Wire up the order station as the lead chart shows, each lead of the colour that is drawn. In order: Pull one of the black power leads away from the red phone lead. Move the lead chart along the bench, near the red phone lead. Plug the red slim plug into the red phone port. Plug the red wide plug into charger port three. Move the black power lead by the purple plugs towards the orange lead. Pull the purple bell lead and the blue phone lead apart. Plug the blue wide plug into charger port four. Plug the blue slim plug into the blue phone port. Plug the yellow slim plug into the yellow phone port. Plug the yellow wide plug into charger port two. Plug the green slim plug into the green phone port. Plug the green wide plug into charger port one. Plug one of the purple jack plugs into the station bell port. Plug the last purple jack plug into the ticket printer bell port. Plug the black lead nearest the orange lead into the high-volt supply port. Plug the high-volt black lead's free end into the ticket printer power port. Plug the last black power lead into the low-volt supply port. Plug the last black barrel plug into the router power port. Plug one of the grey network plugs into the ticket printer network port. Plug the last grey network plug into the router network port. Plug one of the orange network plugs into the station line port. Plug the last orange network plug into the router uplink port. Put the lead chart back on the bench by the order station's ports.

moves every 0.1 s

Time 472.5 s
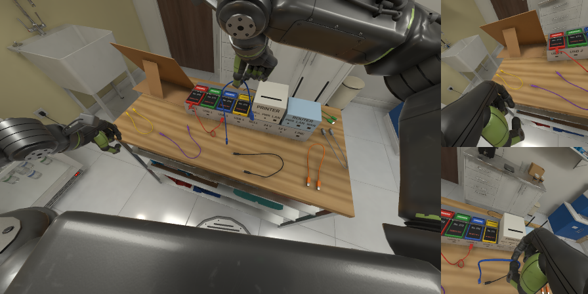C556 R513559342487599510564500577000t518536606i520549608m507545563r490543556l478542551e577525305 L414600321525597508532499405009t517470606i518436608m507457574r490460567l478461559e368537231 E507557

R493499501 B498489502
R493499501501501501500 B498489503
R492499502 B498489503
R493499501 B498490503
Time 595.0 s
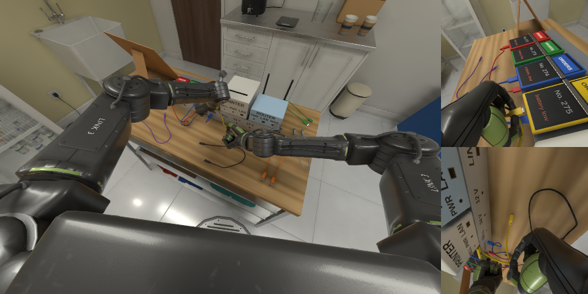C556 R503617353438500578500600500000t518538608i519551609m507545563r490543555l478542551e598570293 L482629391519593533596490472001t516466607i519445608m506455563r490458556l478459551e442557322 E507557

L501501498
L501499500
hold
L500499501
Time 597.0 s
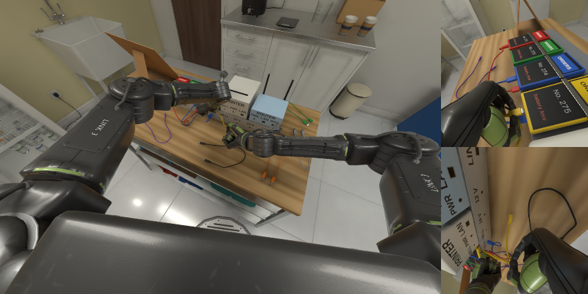C556 R504616354438500578500600500000t518538608i519551609m507545563r490543555l478542551e598570294 L483630393519593532596490472001t514465606i519444608m506455563r490458556l478459551e444558323 E507557

L503497504
L504497504
L503496504
L502496504
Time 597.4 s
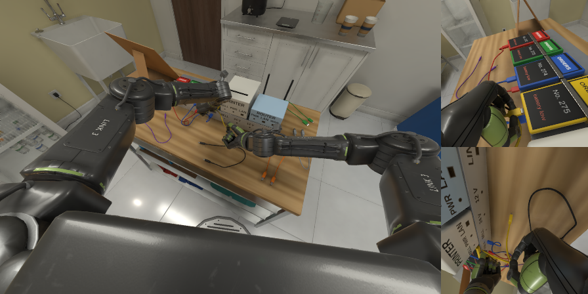C556 R504616354438500578501600500000t518538608i519551609m507545563r490543555l478542551e598570294 L483629393519593532596490473001t514465606i519444608m506455563r490458556l478459551e445558323 E507557

hold
L502497504
hold
hold
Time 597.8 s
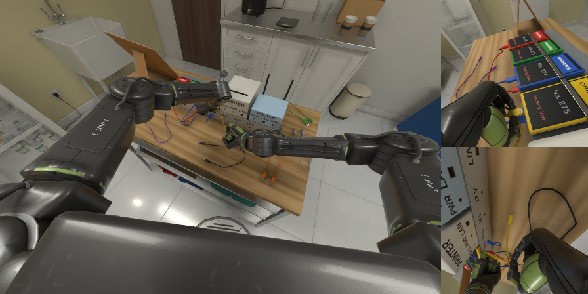C556 R504616354438500578500600500000t518538608i519551609m507545563r490543555l478542551e598570294 L483629393519593532596490472001t514465606i519444608m506455563r490458556l478459551e444558323 E507557

hold
L500498500
L498498496
L499497495
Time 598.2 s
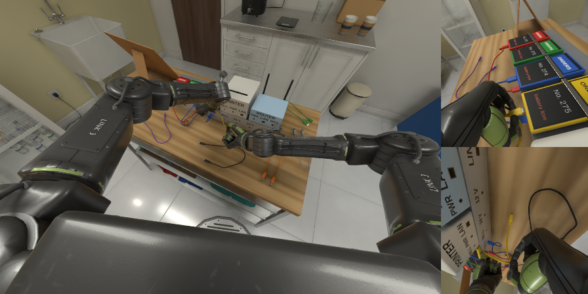C556 R503617353438500578500600500000t518538608i519551609m507545563r490543555l478542551e598570293 L483629391519593533596490472001t516465606i519444608m506455563r490458556l478459551e443558322 E507557

L501496497
hold
L501498499
L501498501
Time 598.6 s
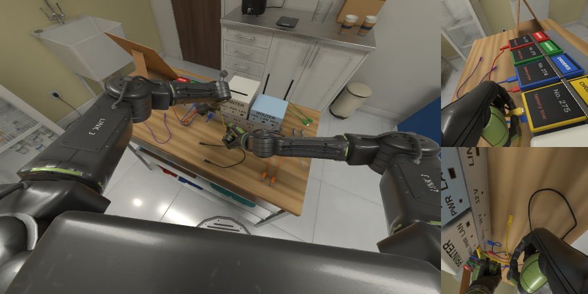C556 R503616353438500578500600500000t518538608i519551609m507545563r490543555l478542551e598570293 L483629391519593532596490472001t516465606i519444608m506455563r490458556l478459551e442557323 E507557

L501499501
L501499502
hold
L500499502
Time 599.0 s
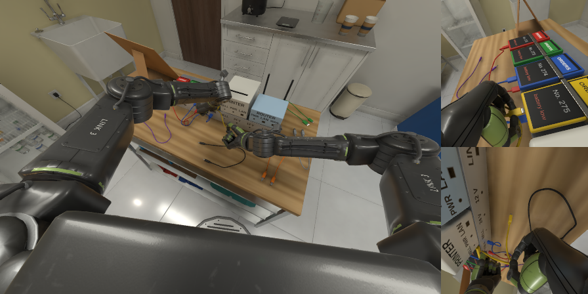C556 R504616353438500578500600500000t518538608i519551609m507545563r490543555l478542551e598570294 L483629392519593532596490472001t515465606i519444608m506455563r490458556l478459551e443557323 E507557

hold
L501499502
L502499501
L503498501
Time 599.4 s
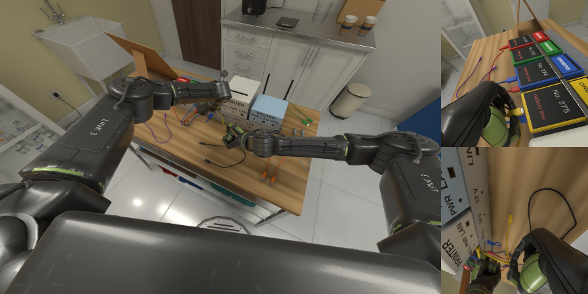C556 R504616353438500578500600500000t518538608i519551609m507545563r490543555l478542551e598570294 L484629392519593532596490472001t515465606i519444608m506455563r490458556l478459551e444558323 E507557

L503497502
L502497503e505497500
L501497503
L502497503
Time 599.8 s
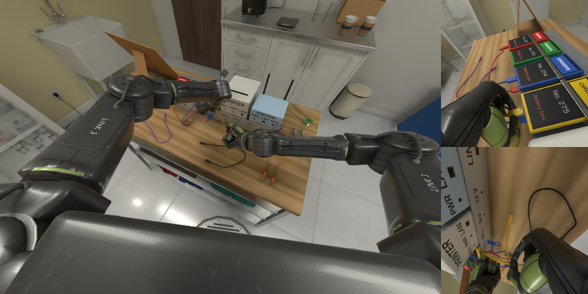C556 R504616354438500578500600500000t518538608i519551609m507545563r490543555l478542551e598570294 L484628392519593532596490472001t514465606i519444608m506455563r490458556l478459551e444557323 E507557

hold
L503498504
hold
hold
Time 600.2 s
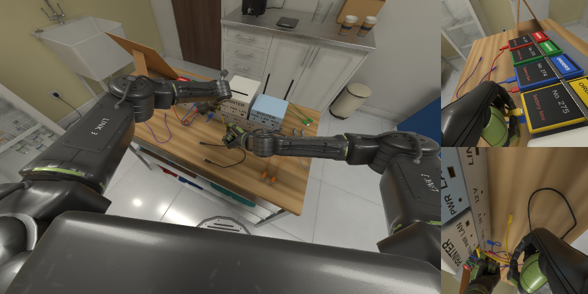C556 R504616354438500578501600500000t518538608i519551609m507545563r490543555l478542551e598570294 L484629393519593532596490472001t514465606i519444608m506455563r490458556l478459551e445557323 E507557

hold
L503498504
hold
L504497504
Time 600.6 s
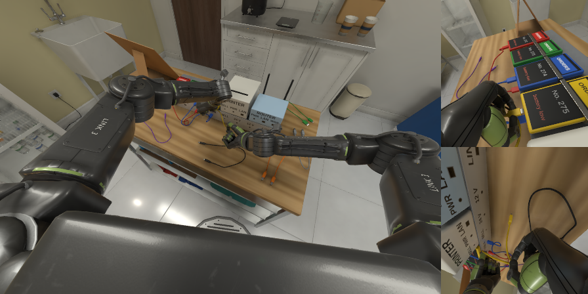C556 R504616354438500578501600500000t518538608i519551609m507545563r490543555l478542551e598570294 L484629393519593532596490472000t513465606i519444608m506455563r490458556l478459551e445557323 E507557

L504496504
L503496505
hold
L503497504
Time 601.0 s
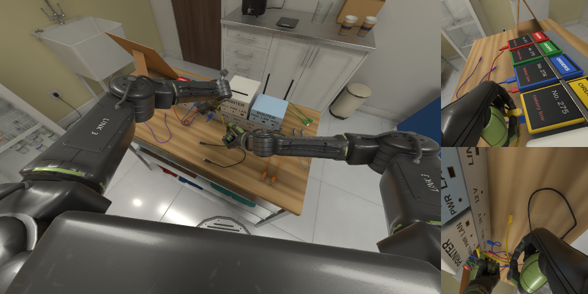C556 R504616354438500578501600500000t518538608i519551609m507545563r490543555l478542551e598570294 L484628393519593532596490473000t513465606i519444608m506455563r490458556l478459551e445557323 E507557

hold
hold
L501498500
L498499496
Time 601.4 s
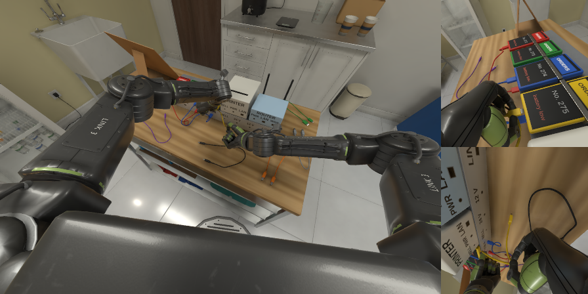C556 R504616354438500578500600500000t518538608i519551609m507545563r490543555l478542551e598570294 L484628392519593533596490472001t514465606i519444608m506455563r490458556l478459551e444557323 E507557

L499501496
L500502498
L501501499
L501499500
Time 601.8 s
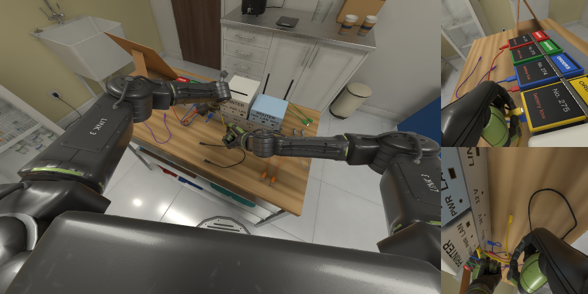C556 R503616353438500578500600500000t518538608i519551609m507545563r490543555l478542551e598570293 L483629392519593533596490472001t515465606i519444608m506455563r490458556l478459551e443557323 E507557

L501499501
L501499502
hold
L501499502
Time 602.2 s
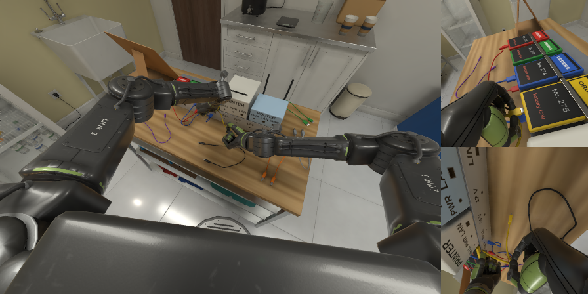C556 R504616353438500578500600500000t518538608i519551609m507545563r490543555l478542551e598570294 L484629392519593532596490472001t515465606i519444608m506455563r490458556l478459551e444557323 E507557

L500499502
hold
L500499502
L502500502
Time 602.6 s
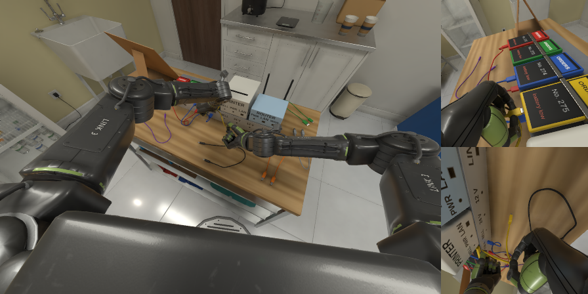C556 R504616353438500578500600500000t518538608i519551609m507545563r490543555l478542551e598570294 L484629392519593532596490472001t514465606i519444608m506455563r490458556l478459551e444557323 E507557

L502498502
L502496502
L501496502
L501497503
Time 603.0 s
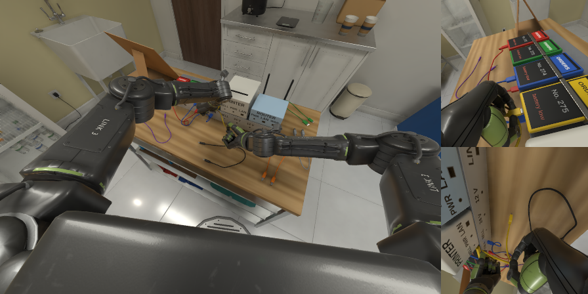C556 R504616353438500578500600500000t518538608i519551609m507545563r490543555l478542551e598570294 L484629393519593532596490472000t514465605i519444608m506455563r490458556l478459551e445557323 E507557

hold
L503498503
hold
hold
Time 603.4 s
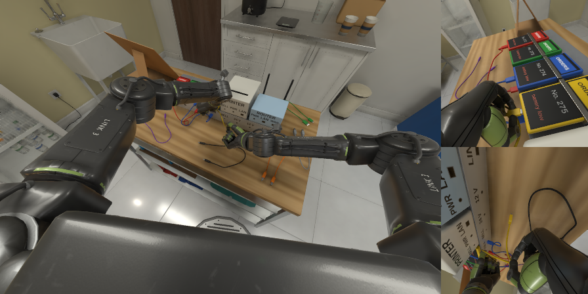C556 R504616354438500578500600500000t518538608i519551609m507545563r490543555l478542551e598570294 L484629393519593532596490472000t513464605i519444608m506455563r490458556l478459551e445558323 E507557

hold
L502497503501499502500
L503497504501497504500
L504496504501496504500
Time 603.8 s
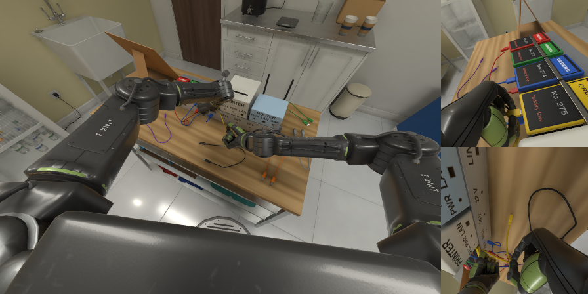C556 R504616354438500578501600500000t518538608i519551609m507545563r490543555l478542551e598570294 L484629394514593533597494475000t512464605i519444608m506455563r490458556l478459551e448558323 E507557

L505496504502496504500
L506497505501497502500
L506498505501498500500
L505499505500498500500
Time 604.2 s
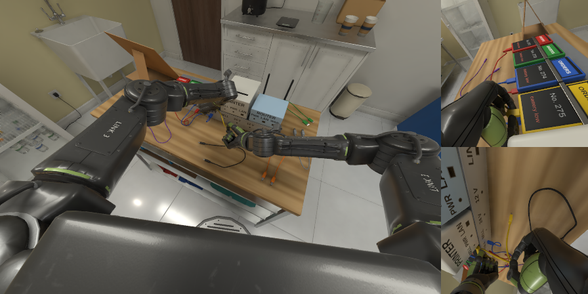C556 R504616354438500578501600500000t518538608i519551609m507545563r490543555l478542551e598570294 L485629394511593535598496480000t512463604i519444608m506455563r490458556l478459551e452559322 E507557

L503498505
L503497505500500499500
L502496505
L503496505501500500500
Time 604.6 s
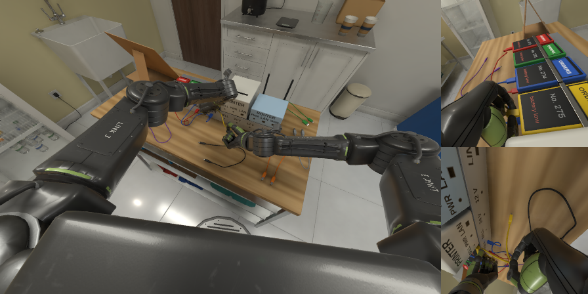C556 R504616354438500578500600500000t518538608i519551609m507545563r490543555l478542551e598570294 L485629395511593534598496481000t511463604i519444608m506455563r490458556l478459551e453560323 E507557

hold
L503497504
hold
hold
L502497502
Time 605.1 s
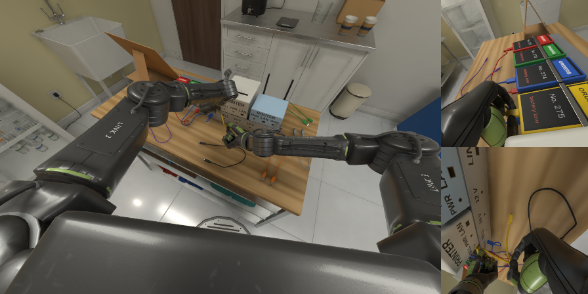C556 R504616354438500578501600500000t518538608i519551609m507545563r490543555l478542551e598570294 L485629395510593535598496481000t511463604i519444608m506455563r490458556l478459551e454560322 E507557

L501498501
L500498500
L500498499
L500498498
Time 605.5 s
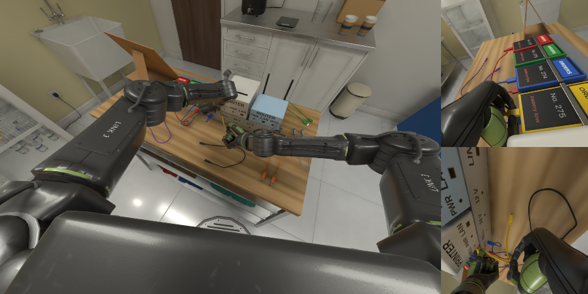C556 R504616353438500578500600500000t518538608i519551609m507545563r490543555l478542551e598570294 L484629394510593535598496481000t512464605i519444608m506455563r490458556l478459551e452559322 E507557

L499498498
L500498499i504522485r500499499
L500498500t507481489i505521485
Lt506487493i503515490m500501502r500500501l500500501
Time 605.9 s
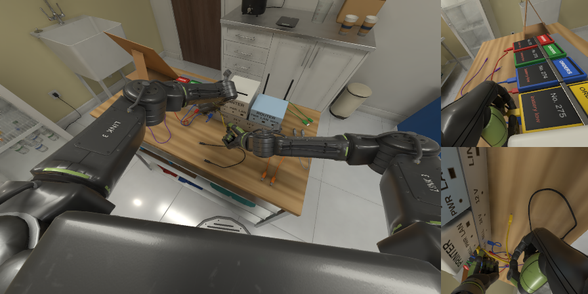C556 R503616353438500578500600500000t518538608i519551609m507545563r490543555l478542551e598570293 L484629394510593535598496481000t513464605i519444608m506455563r490457556l478459551e451559322 E507557

Lt505498500i500501497m500500506r500501503l500501503
Lt505507502i499492499m500501509r500502508l500501505
Lt505509502i499490499m500501508r500501505l500501504
L499499500t505508502i499491500
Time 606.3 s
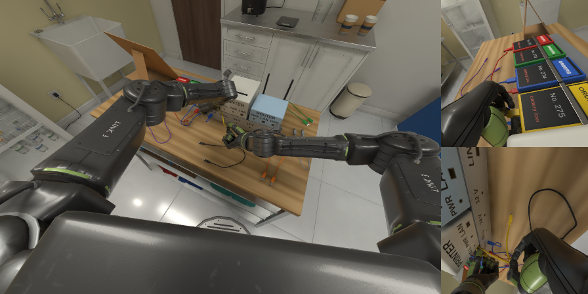C556 R503616353438500578500600500000t518538608i519551609m507545563r490543555l478542551e598570293 L484629394510593535598496481009t516471607i518435607m506456573r490459562l478460556e451559322 E507557

Lt503505500i499496500r500500502l500500502
Li500500501m500500501
L500497498t503503500i500501500r500500502
L499491495t503502500i500501500r500500502l501500501
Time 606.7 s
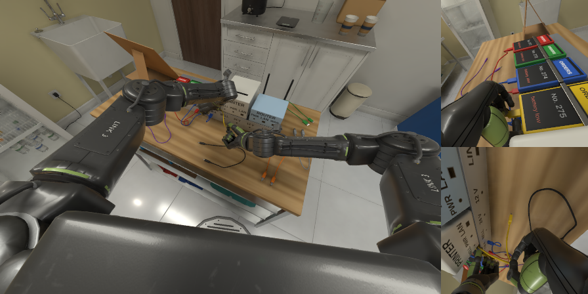C556 R503616353438500578500600500000t518538608i519551609m507545563r490543555l478542551e598570293 L484628393511593535598496481014t518474606i517434608m506457574r490459564l478460558e451559322 E507557

L496484490e490486503
L493484483t501500500r500501501
L489486477t499498500l500501501
L488489475
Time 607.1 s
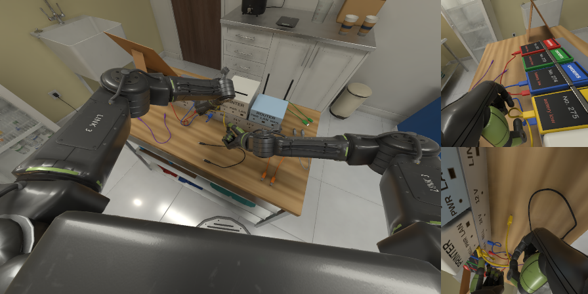C556 R503616353438500578500600500000t518538608i519551609m507545563r490543555l478542551e598570293 L481622386510593535598496481013t519474606i517434608m506457574r490460566l479460559e443553323 E507557

L488490476t498498500
L490491479
L492492483
L496495490
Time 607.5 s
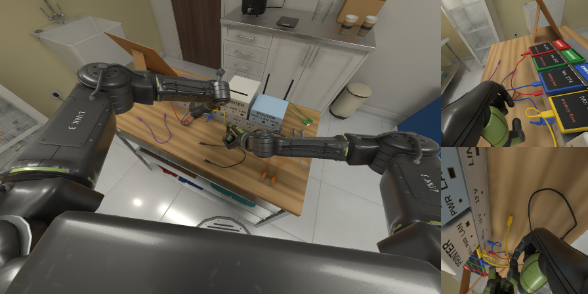C556 R504617353438500578500600500000t518538608i519551609m507545563r490543555l478542551e598570293 L477619378511593535598496481012t517472606i517434608m506457574r490460566l478461559e434550322 E507557

L499498496
hold
hold
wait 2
L499499498
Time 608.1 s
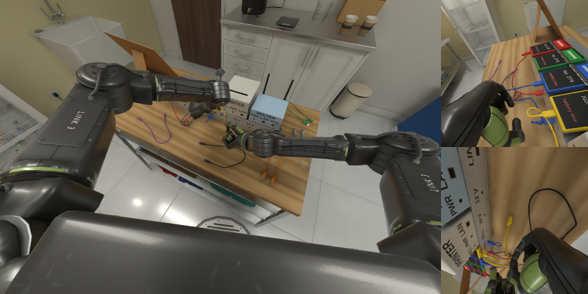C556 R503616353438500578500600500000t518538608i519551609m507545563r490543555l478542551e598570293 L477619378510593535598496481012t517472606i517434608m506457574r490460566l478461559e434550322 E507557

hold
hold
hold
B501504500
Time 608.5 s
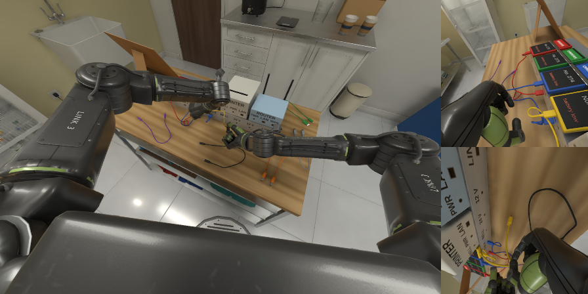C556 R503616353438500578500600500000t518538608i519551609m507545563r490543555l478542551e598570293 L477619377510593535598496481012t517472606i517434608m506457574r490460566l478461559e433550322 E507557

B505516500
B510530500
B512537500
B511535500
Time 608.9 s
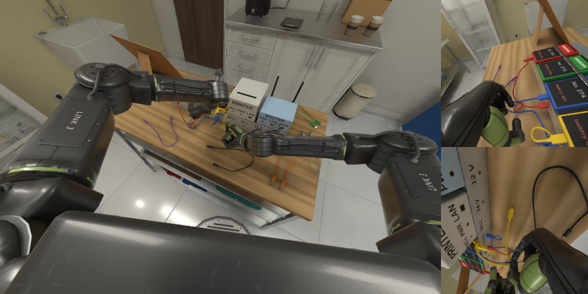C556 R503617353437500578501600500000t518538608i519551609m507545563r490543555l478542551e599570293 L476620378511593535598496481012t517472606i517434608m506457574r490460566l478461559e435550321 E507557

B508524500
R506498496500500501500
hold
hold
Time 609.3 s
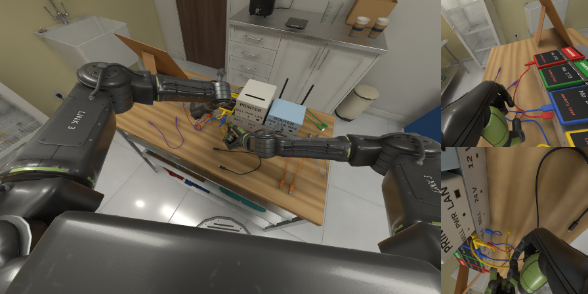C556 R505616353438500578500600500000t518538608i519551609m507545563r490543555l478542551e599570292 L478619377510593535598496481012t517472606i517434608m506457574r490460566l478461559e434550322 E507557

hold
hold
L493502502
hold
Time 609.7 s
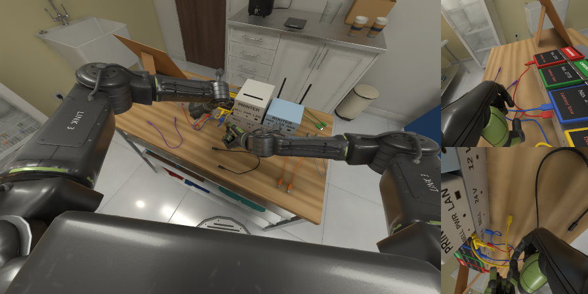C556 R503617353437500578500600500000t518538608i519551609m507545563r490543555l478542551e599570293 L477620378511593535598496481012t517472606i517434608m506457574r490460566l478461559e434550322 E507557

hold
hold
hold
L500499499
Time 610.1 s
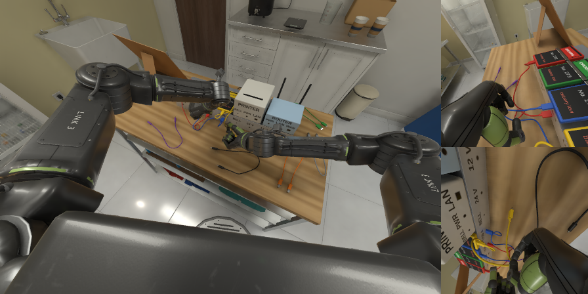C556 R503617353437500578500600500000t518538608i519551609m507545563r490543555l478542551e598570293 L477619378510593535598496481012t517472606i517434608m506457574r490460566l478461559e433550322 E507557

hold
hold
hold
hold
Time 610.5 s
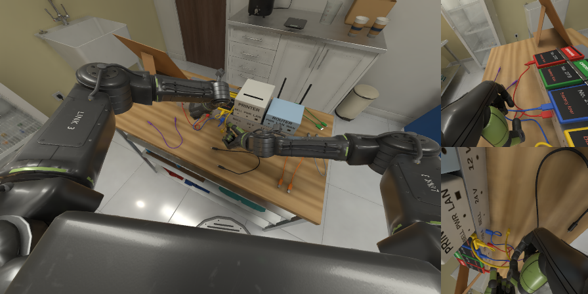C556 R504617353437500578500600500000t518538608i519551609m507545563r490543555l478542551e598570293 L477619378510593535598496481012t517472606i517434608m506457574r490460566l478461559e434550322 E507557

hold
hold
hold
hold
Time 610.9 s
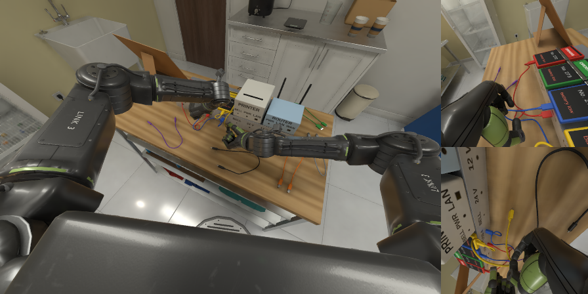C556 R503617353437500578500600500000t518538608i519551609m507545563r490543555l478542551e598570293 L477619378510593535598496481012t517472606i517434608m506457574r490460566l478461559e433550322 E507557

hold
hold
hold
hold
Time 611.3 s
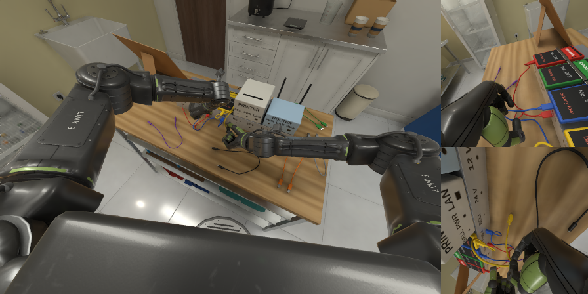C556 R503617353437500578500600500000t518538608i519551609m507545563r490543555l478542551e598570293 L477619378510593535598496481012t517472606i517434608m506457574r490460566l478461559e433550322 E507557

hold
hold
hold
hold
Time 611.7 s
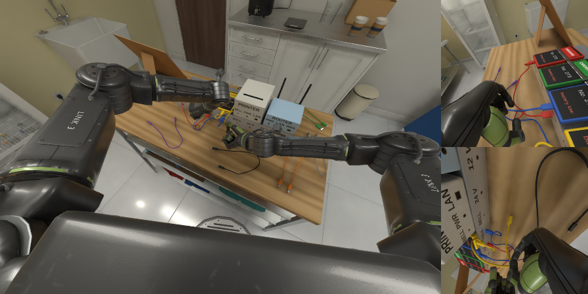C556 R503617353437500578500600500000t518538608i519551609m507545563r490543555l478542551e598570293 L477619378510593535598496481012t517472606i517434608m506457574r490460566l478461559e433550322 E507557

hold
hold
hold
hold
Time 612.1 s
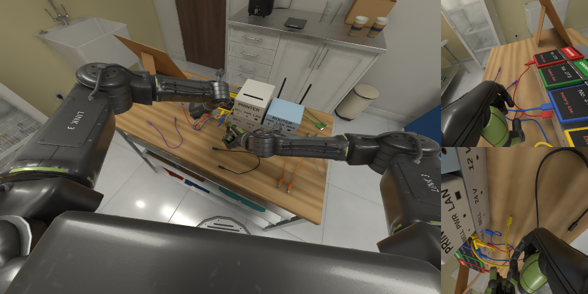C556 R503617353437500578500600500000t518538608i519551609m507545563r490543555l478542551e598570293 L477619378510593535598496481012t517472606i517434608m506457574r490460566l478461559e433550322 E507557

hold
L491489494
L482478488
L475471483500502501500
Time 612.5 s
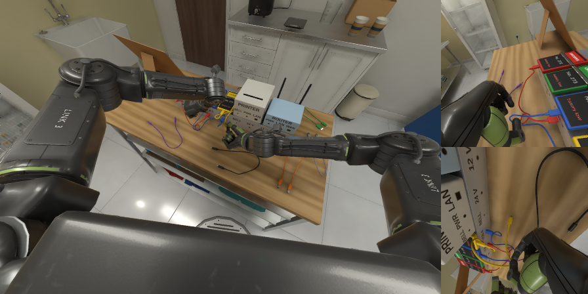C556 R503617353437500578500600500000t518538608i519551609m507545563r490543555l478542551e598570293 L472614374510593535598496480012t517472606i517434608m506457574r490460566l478461559e428547321 E507557

R499498499500501500500 L471472481499505502500t500503500i500497500
R501495498497505498500 L471479480497512505500
R503492497493511496500 L474488481495518508500e468483487
R505488496490517495500t501513492 L476496482495521509500e473485487
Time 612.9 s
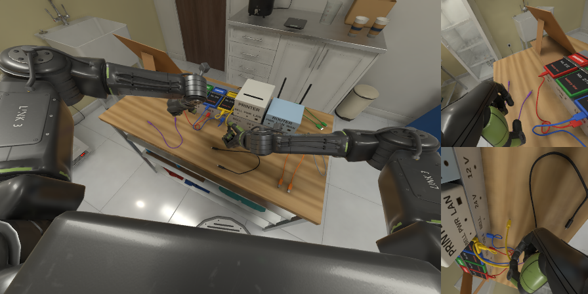C556 R505615353447508584503600493000t518538608i519551609m507545563r490543555l478542551e597568295 L460606366509595529592503461016t517475606i517431608m506456574r490460566l478461559e413539316 E507557

R505485495488522494500 L477501483495523510500e473491486
R506484495486524493500t501515490i503486490 L479503483495524511500
R506484495484525493500t502517489i504485488 L481505484495524511500
R506484496483526494500t502519487i504483486 L484505484496524511500
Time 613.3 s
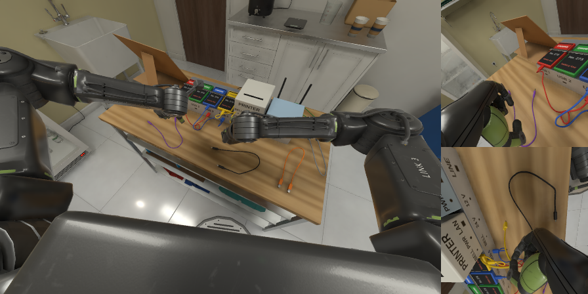C556 R509609352481531593507595470000t518539608i519550609m507545563r490543555l478542551e587562303 L451608359502598520570513430016t517475606i517431608m506456574r490460566l478461559e402536310 E507557

R505485497482526495500t503521485i505481484 L488505484496524511500
R505486499482526497500t503523483i505480482 L492505484496524511500e487496489
R505487500481525500500t503521485i505481484 L496506484497524511500e488501490
R505488500481525502500t502519487i504483486 L501506484498524512500e489508492
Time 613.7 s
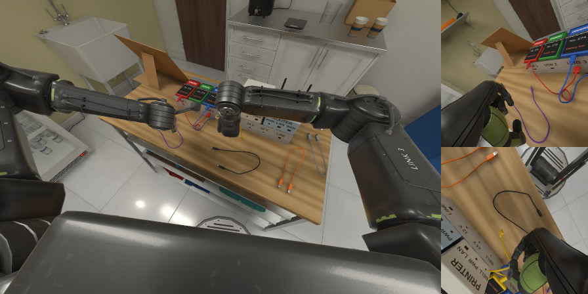C556 R513605351516556582493583445000t518539607i519550609m507545563r490543555l478542551e575557308 L448611352491598516538518409016t517475606i517431608m506456574r490460566l478461559e395536304 E507557

R505490501481524502500t501515491i503486490m500500499l500500499 L505506484498523512500e491512494
R504490503481524504500t501511493i503489492 L510506485499523512500e494513497
R504491503482524505500e484493504 L514506485500524512500e498513500
R504492504483524507500e487489503 L518506486500524512500e504510503
